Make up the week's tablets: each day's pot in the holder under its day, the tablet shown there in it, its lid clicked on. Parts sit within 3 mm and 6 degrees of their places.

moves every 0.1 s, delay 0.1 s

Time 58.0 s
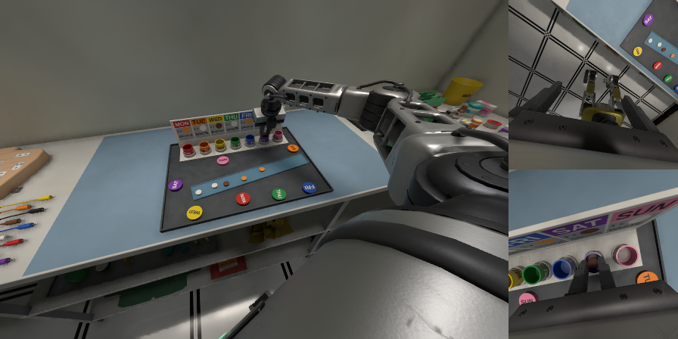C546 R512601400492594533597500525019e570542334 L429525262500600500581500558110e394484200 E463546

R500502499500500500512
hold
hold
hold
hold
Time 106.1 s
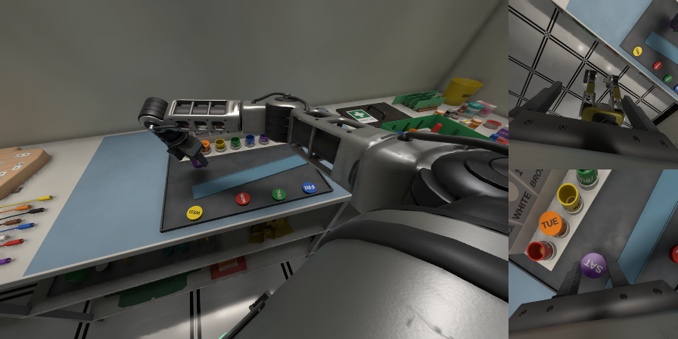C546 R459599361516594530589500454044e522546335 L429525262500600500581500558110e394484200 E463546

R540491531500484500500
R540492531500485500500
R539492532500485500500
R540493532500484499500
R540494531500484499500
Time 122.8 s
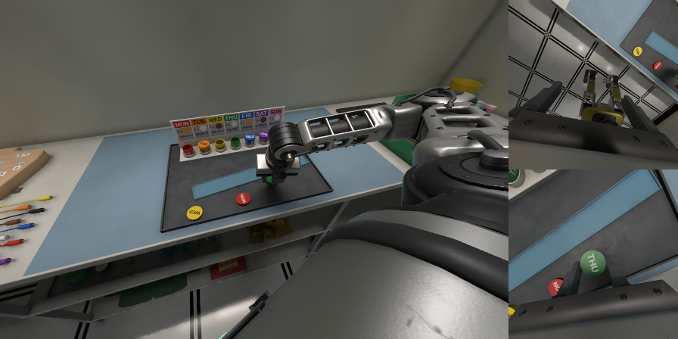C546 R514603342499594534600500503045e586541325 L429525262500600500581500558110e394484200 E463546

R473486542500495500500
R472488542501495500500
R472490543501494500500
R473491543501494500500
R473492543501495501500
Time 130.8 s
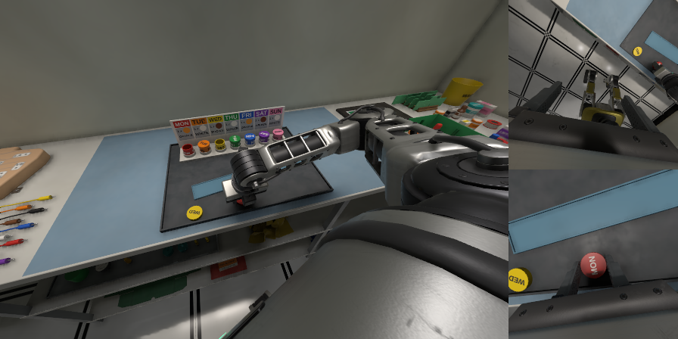C546 R491612329489594532594500533045e565553333 L429525262500600500581500558110e394484200 E463546

R475475524
R468477530
R465481533500501500500
R463484535
R462486535
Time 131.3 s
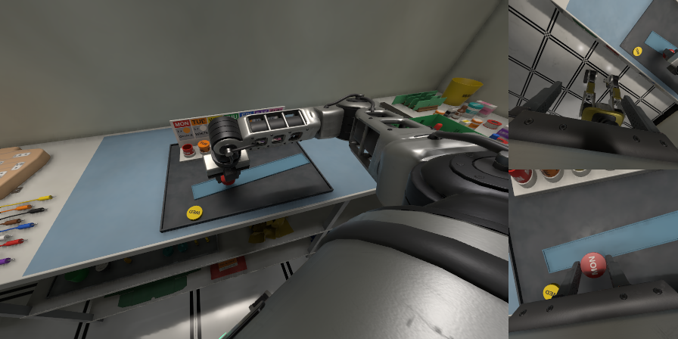C546 R476599344490594532595500532045e551548337 L429525262500600500581500558110e394484200 E463546

R462488535
R462490536501501501500
R462491537
R462493536
R462494536
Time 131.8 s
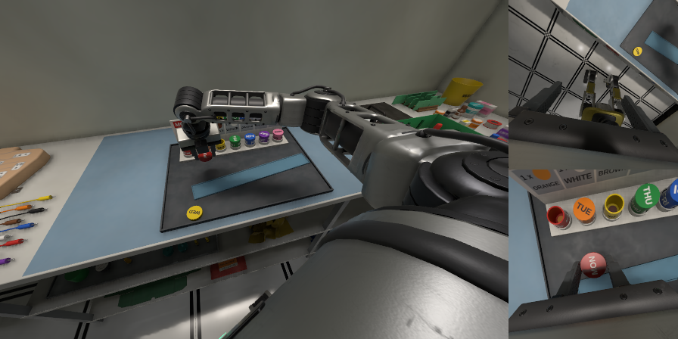C546 R458594361490594532595500531045e535545338 L429525262500600500581500558110e394484200 E463546

R462495536501501500500
R466498533
R471500527
R481502519
R489503511
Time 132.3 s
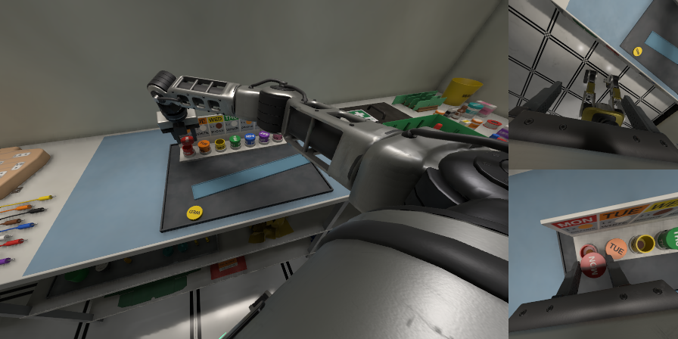C546 R438592380490594532595500530045e508540330 L429525262500600500581500558110e394484200 E463546

R496503506
R498501502
hold
hold
R501497497
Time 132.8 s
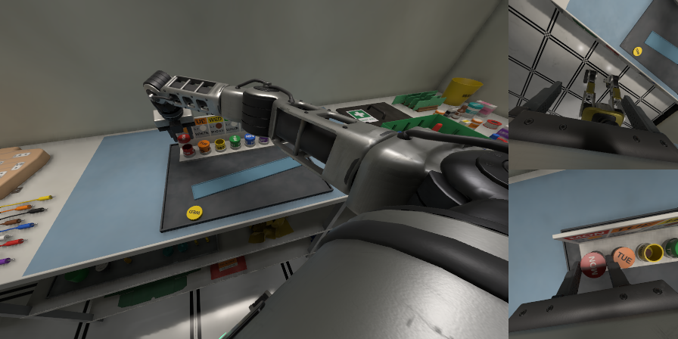C546 R436593382490594533595500530045e505540329 L429525262500600500581500558110e394484200 E463546

R503496492
R505504482
R507515473
R508526469
R507532470
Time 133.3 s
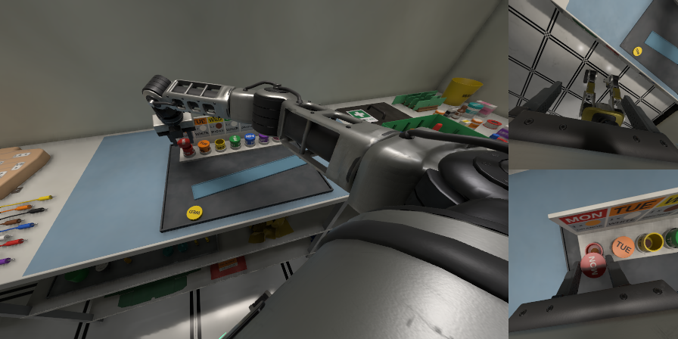C546 R438595375490594533595500530045e511542332 L429525262500600500581500558110e394484200 E463546

R505534477
R503530487
R501522495
R500514498
R500509500
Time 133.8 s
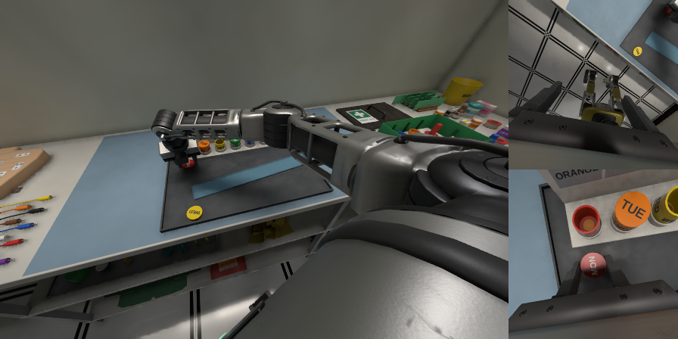C546 R440610365490594533595500530045e516551332 L429525262500600500581500558110e394484200 E463546

R500505500
R500502500
R500501500500500500512
hold
hold
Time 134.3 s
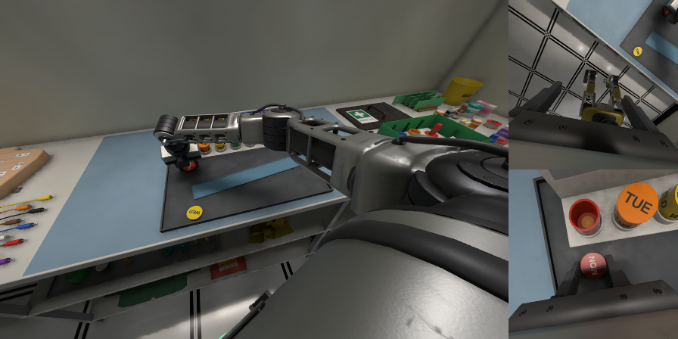C546 R440613365490594533595500530057e516552332 L429525262500600500581500558110e394484200 E463546

hold
R500499500
R500493500
R499484502
R499471507499500500500
R498460512498500500479
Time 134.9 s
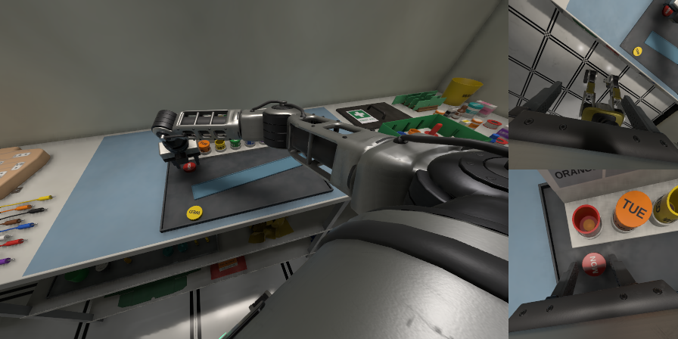C546 R440606366490594532595500530057e516549332 L429525262500600500581500558110e394484200 E463546

R496457519497500499500
R494460524497500499482
R494469526497500499500
R495478525497500499500
R496489519
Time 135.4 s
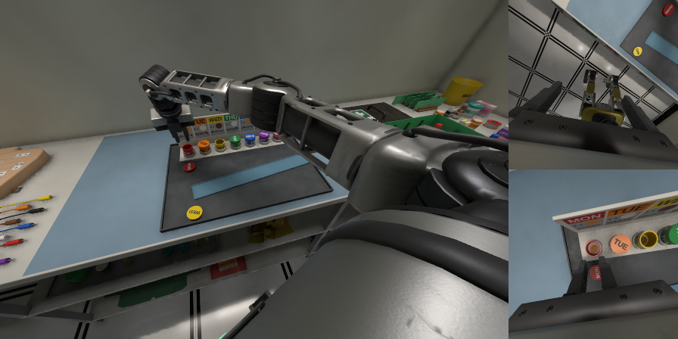C546 R438589377491596527595500530022e509539332 L429525262500600500581500558110e394484200 E463546

R497497512
hold
R500501502
hold
hold
R500500497
